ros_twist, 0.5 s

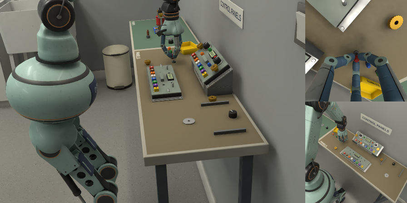R 405 127 37, 0 0 -100, -26 97 0, 9, tips 0 -12 146, 11 6 146, -11 6 146. Base. Camera 231 -1361 542, 4 90 -43, 99 -8 -7

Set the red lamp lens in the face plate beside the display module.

twist: {linear: {x: -0.002, y: -0.006, z: 0.016}, angular: {x: 0.00, y: 0.00, z: 0.00}}
gripper: {position: 0.000}
thumb: {thumb_x: 0.000, thumb_y: 0.002, thumb_z: -0.001}
index: {index_x: -0.002, index_y: -0.001, index_z: -0.001}
middle: {middle_x: 0.000, middle_y: 0.000, middle_z: 0.000}
cmd_vel: {linear: {x: 0.000, y: 0.000}, angular: {z: 0.000}}
